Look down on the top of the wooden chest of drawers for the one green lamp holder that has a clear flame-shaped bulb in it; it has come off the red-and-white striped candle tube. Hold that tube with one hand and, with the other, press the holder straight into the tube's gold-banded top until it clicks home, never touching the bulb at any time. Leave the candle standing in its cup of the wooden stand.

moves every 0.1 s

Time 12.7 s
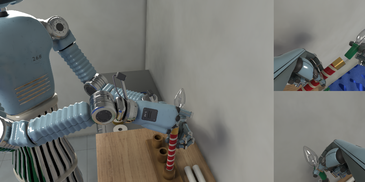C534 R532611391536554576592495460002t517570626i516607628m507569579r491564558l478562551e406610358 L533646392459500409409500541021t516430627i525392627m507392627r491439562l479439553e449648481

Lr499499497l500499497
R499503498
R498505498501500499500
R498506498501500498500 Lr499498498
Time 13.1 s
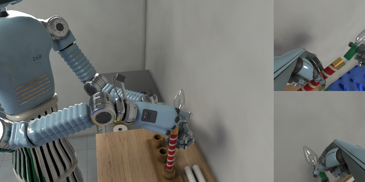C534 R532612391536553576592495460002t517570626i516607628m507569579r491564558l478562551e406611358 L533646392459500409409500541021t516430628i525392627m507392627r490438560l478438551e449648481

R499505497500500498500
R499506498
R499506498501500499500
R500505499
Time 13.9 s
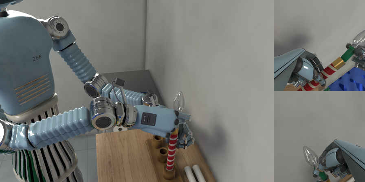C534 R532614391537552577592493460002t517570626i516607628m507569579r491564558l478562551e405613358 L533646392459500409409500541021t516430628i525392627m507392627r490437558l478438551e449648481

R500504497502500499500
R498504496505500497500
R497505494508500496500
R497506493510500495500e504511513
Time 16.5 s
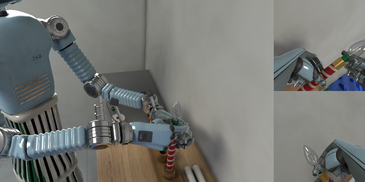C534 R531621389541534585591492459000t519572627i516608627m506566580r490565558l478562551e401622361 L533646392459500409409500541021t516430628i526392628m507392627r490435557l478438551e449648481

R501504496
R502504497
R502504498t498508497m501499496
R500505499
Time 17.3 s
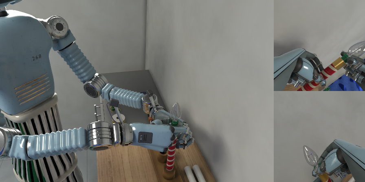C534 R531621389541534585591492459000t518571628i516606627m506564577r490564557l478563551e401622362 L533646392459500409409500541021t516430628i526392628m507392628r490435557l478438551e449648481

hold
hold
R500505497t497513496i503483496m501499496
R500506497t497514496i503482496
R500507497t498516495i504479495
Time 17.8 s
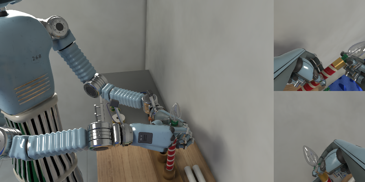C534 R531622389541533585591492459000t518571628i516605627m506565576r490564557l478563551e401622362 L533646392459500409409500541021t516430628i526392628m507392628r490435557l478438551e449648481

R500508497t498517492m501499496
Rm501499496
hold
hold
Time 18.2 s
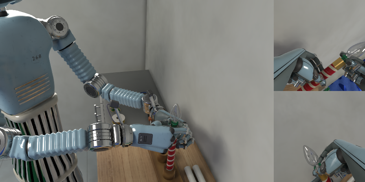C534 R531623389541533585591492459000t517571627i517606627m506564574r490564557l478563551e401622362 L533646392459500409409500541021t516430628i526392628m507392628r490435557l478438551e449648481

R500503497m501500496
R500501497t499512496i501484497m501500497
Rt500504499i500494499m500500499
Rt500499500i500501500m500499501
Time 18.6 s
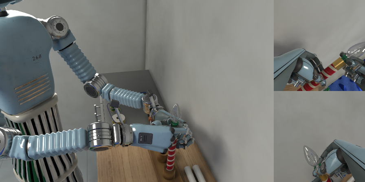C534 R531622389541534585591492459000t517570627i516606627m506565573r490564557l478563551e401622362 L533646392459500409409500541021t516430628i526392628m507392628r490435557l478438551e449648481

Rt500497500i501503500
Rt500497502i501505500
Rt499493499i500507500m500501503r500499506l501498504
Rt500497499i500507500m501500503r500499505l500499504
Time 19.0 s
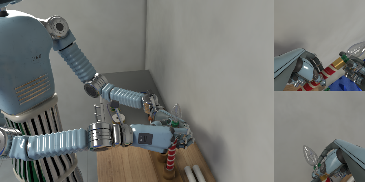C534 R531622389541534585591492459008t517565628i517613627m506565575r490564560l479562553e401622362 L533646392459500409409500541021t516430628i526392628m507392628r490435557l478438551e449648481

Rt498495499i499501500m501503506r500499510l501499506
Rt499502499l501500503
Rt499505498m500501505r500501505l502498505
Rr500500503l501499504
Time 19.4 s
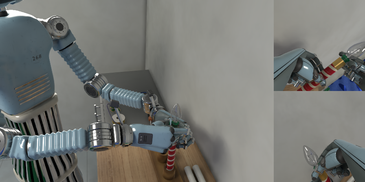C534 R531622389541534585591492459012t518563628i516613627m507569579r491563568l479560559e401622362 L533646392459500409409500541021t516430628i526392628m507392628r490435557l478438551e449648481

R499499496m500499504r500500503l501499504
R499497495500500499500
R499498496r500500502l501501502
hold
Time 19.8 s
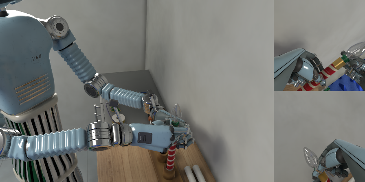C534 R531621388541534585591492459010t517564627i516613627m506569581r491563571l479560562e401622361 L533646392459500409409500541021t516430628i526392628m507392628r490435557l478438551e449648481

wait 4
R500502497
hold
hold
R501502498
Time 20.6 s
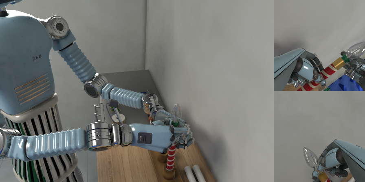C534 R531621388541534585591492459010t517564627i516613627m506569581r491563572l480561563e401622361 L533646392459500409409500541021t516430628i526392628m507392628r490435557l478438551e449648481

R501503499t499504499i500495500
hold
Ri500495500
Rt499504502i500495500
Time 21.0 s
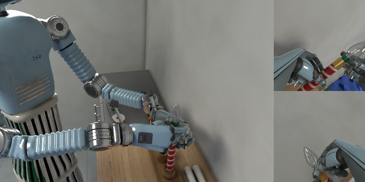C534 R531621388541534585591492459005t517567627i516609628m507569581r491563572l480561563e401622361 L533646392459500409409500541021t516430628i526392628m507392628r490435557l478438551e449648481

Rt499505500i500495500
Rt499505500i500499500
Rt499501498i501497499m501501499r500500499l500500499
Rt499504499i501494499m501500496r500500496l500500497
Rt499505498i501492498m501499496l501500496
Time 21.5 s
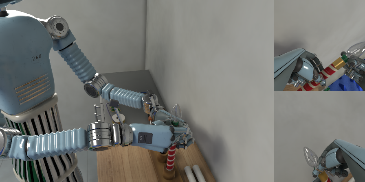C534 R531621388541534585591492459002t518570627i516608627m507569581r491563571l479561562e401622361 L533646392459500409409500541021t516430628i526392628m507392628r490435557l478438551e449648481

Rt499505499m500499496r500500496
Rt499503500i501495499r500500496l501500496
Rt498502501i500497500m500499496
Rt498502500r499500496l500500497
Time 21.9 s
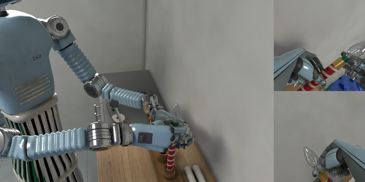C534 R531621388541534585591492459000t518571628i516607627m506567580r491563566l480561557e401622361 L533646392459500409409500541021t516430628i526392628m507392628r490435557l478438551e449648481

Ri501496499m501499496r499500497l500501497
Rt498503499i502493499m501499496r499500497
Rt498504499m501499496r500500497l500501497
R500502497t498506499i501489498m501499496r500501497l500500497
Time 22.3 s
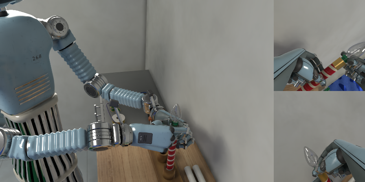C534 R531621388541534585591492459000t518571628i517607627m506565578r490562562l479562554e401622361 L533646392459500409409500541021t516430628i526392628m507392628r490435557l478438551e449648481

R500503497t498508496r500501497
R500504497
R500505497m501499496r499501498
R500506497t498509496i502489498m502499496r499502498l501501499
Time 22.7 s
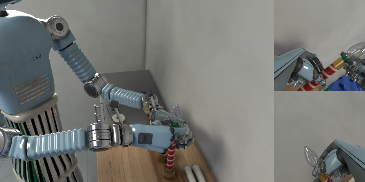C534 R531622388541533585591491459000t518571627i516606627m506564577r490563559l478562552e401622361 L533646392459500409409500541021t516430628i526392628m507392628r490435557l478438551e449648481

Rt498510497i502487498m502499496
R500506498t498511496i502486497
Rt498512496i502485497m501500496
Rt498513495i503484496
hold
Rt498515494i503481495m501500496
R500507497499500500500t499522490i505472491l501499501
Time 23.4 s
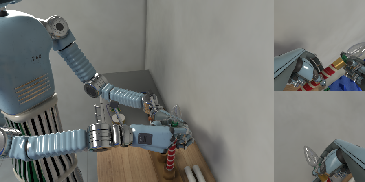C534 R531622388542533585591491459000t518571627i516606627m507564574r490564558l478563551e401622362 L533646392459500409409500541021t516430628i526392628m507392628r490435557l478438551e449648481

R500508497t500524489i506469490m501500497l500499500
R500510497500500500500t500525489m501500497
R500512496499500499500i505468489m501500497
R500514497499500499500
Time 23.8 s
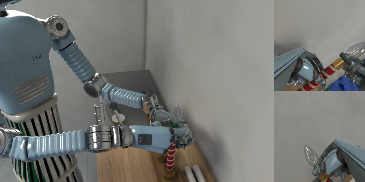C534 R531623388542533584591489459000t518572626i516606627m507565573r490565558l478562551e401623362 L533646392459500409409500541021t516430628i526392628m507392628r490435557l478438551e449648481

R500516497499500499500t499524489i506469490m500500497
R501516496
R501517496499500500500
R500519496499500500500m500501497
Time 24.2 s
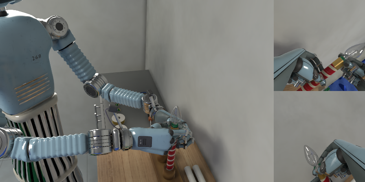C534 R531624388543532584590486459000t519572626i516606627m507566571r490565558l478562551e401625364 L533646392460500409409500540021t516429628i526392628m507392628r490435557l478438551e449648481

R500520496498500500500t500524489
R500520496
Rm500501498 L500501498500501500500
hold
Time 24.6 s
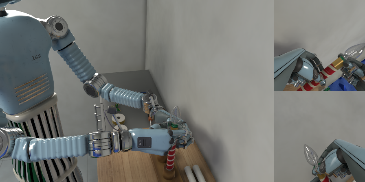C534 R531625388544532584590484460000t520572626i516606627m507567568r490565558l478562551e401626365 L533645392459500409409500541021t516429628i526391628m507391628r490435557l478438551e449648481

hold
R501517496500500503500t498522490i505471491m500501499
R501514496500500504500t498519492i505475493m500501499l501501499
R501511496500500504500t497516493i502477494
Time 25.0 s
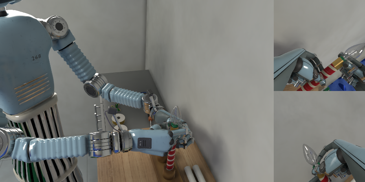C534 R531626388543533584590486459000t521572626i523607628m507568566r490565558l478562551e401625364 L533646392459500409409500541021t516429628i526391628m507391628r490435557l478438551e449648481

R501506497500500503500t497515494i497479494
R500504497500500503500t497514495i499481495l501500500
R500504497t499513495i502482496
R501503497501500502500i502483496
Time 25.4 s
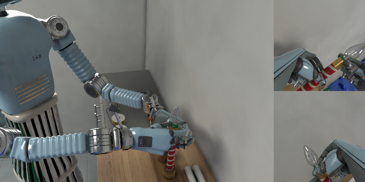C534 R531624388542533584591489459000t518571627i517606627m507569566r490565558l478563551e401623363 L533646392459500409409500541021t516429628i526391628m507391628r490435557l478438551e449648481

R500501497501500503500t500513495i502484496
R500501497
Rt500512496
Ri502485497
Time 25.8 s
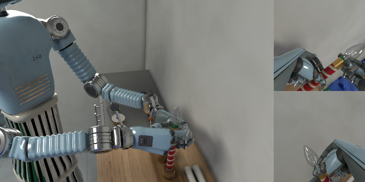C534 R531624388541534585591491459000t517571627i516606627m507569566r490565558l478563551e401622362 L533646392459500409409500541021t516429628i526392628m507392628r490435557l478438551e449648481

hold
Rt501509497i502489498 Lt501496499i500503500m500503500
Rt500503499i501496499 Lt500499500i500501500m500501500
Rt500499500i500501500l500500501 Lt500501500i500499500m500499500
Rt500497500i500503500l500500501 Lt500503500i500497500m500497500
Rt500496502i500505500l500500499 Lt501501499i500494500m500494500
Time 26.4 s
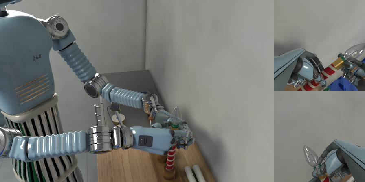C534 R531624388541534585591491459004t517568627i516609627m507569566r490565558l478563551e401622362 L533645392459500409409500541026t516432628i526390628m507390628r490435557l478438551e449648481

Rt500487500i500512500m500499507r501497504l502498504 Lt500510501i500488499m500488499r500502506l501501505
Rt500492499i500509500m500499510r501497506l501500504 Lt500509499i500493499m500493499r500501505l501501504
Rt500496499i500505500m500499510r500499509l502499507 Lt500506499i500498499m500498499r500501509l502501508
Rt499500500m500501508r500500507l501500503 Li500502500m500502500l501500504
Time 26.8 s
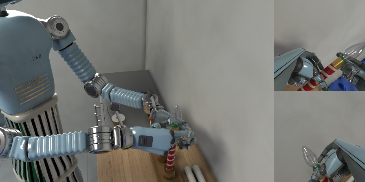C534 R531624388541534585591491459018t516558629i516618627m507568576r491562565l479562557e401622362 L533645392459500409409500541042t516441627i526382627m507382627r491436565l479439557e449648481

Ri500499500m500501505l501500502 Lt500498499r500499505l500499504
Rt500505498m500500503r500500503l501499504 Lt500499500r500500503l501500502
Rt499504499m500499502r500500503 Lr500500503l501500502
Rm500499502l501499504 Ll501500502
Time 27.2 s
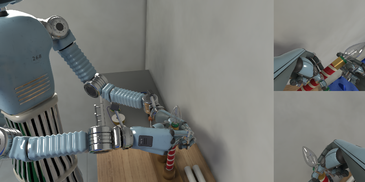C534 R531624388541534585591491459017t517560628i516617627m506570579r491562570l479560561e401622362 L533646392459500409409500541040t516439627i526383627m507383627r491436569l479439560e449648481

Rr500501502l501500502 Lr500500502l501500502
R499501497t499493500i500507500 L499501500t500506500i500494500m500494500r500500502
R497500492t499488500i500512500m501499502 L501501505t500512500i500488500m500488500
R494498486 L505500512l501500501
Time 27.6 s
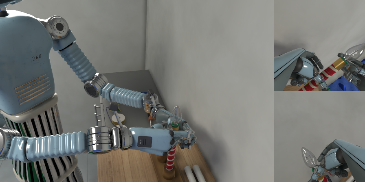C534 R530624386541534585591491459028t517553628i516626628m507569581r491563572l480561562e400622361 L534646394459500409409500541054t517445628i526375627m507375627r491436571l479439562e449648481

R490494479 L508500519
R487492473 L510501525
R483491469 L510501531
R480490468 L510500535
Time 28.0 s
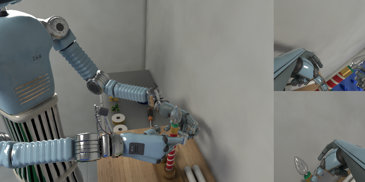C534 R524619375541534584591491459032t517550628i516629627m507568582r491563572l480561562e395621356 L538646407459500409409500541061t517449628i526371627m507371627r491436572l480439563e451647487

R477492471 L505500534
R476493475 L501500531
R478495481 L497501526
R480498487 L495501521
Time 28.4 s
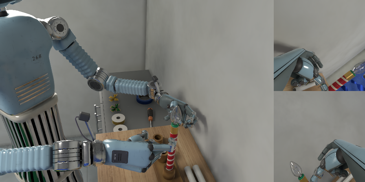C534 R514615366541534584591491459032t517550628i516629627m507568582r491563572l480561562e386620350 L539645420459501409409500541062t517449628i526371627m507371627r491436572l480439563e450648495

R484500491 L494501515
R489501493e499502500 L494500510
R495502496 L496500504
R499502497
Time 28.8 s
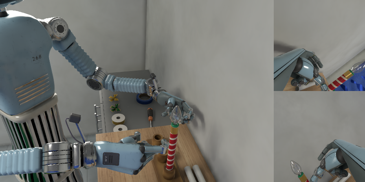C534 R510615365541534585591491459032t517550628i516629627m507568582r491563572l480561562e382622348 L537645424459500409409500541062t517449628i526371627m507371627r491436572l480439563e448649499

hold
R500502497
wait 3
L498501498
hold
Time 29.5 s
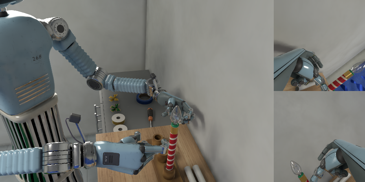C534 R510615364541534585591491459032t517550628i516629627m507568582r491563572l480561562e382621348 L537645424459500409409500541062t517449628i526371627m507371627r491436572l480439563e448649499

hold
hold
hold
hold
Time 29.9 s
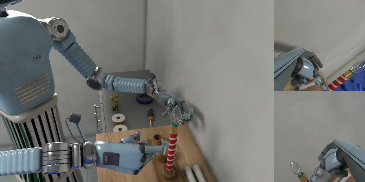C534 R510615364541534585591491459032t517550628i516629627m507568582r491563572l480561562e382621348 L537645424459500409409500541062t517449628i526371627m507371627r491436572l480439563e448649499

hold
hold
hold
hold
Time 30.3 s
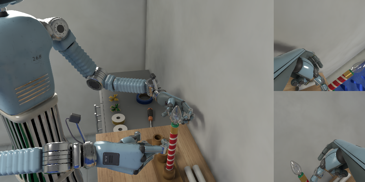C534 R510615365541534585591491459032t517550628i516629627m507568582r491563572l480561562e382621348 L537645424459500409409500541062t517449628i526371627m507371627r491436572l480439563e448649499

done
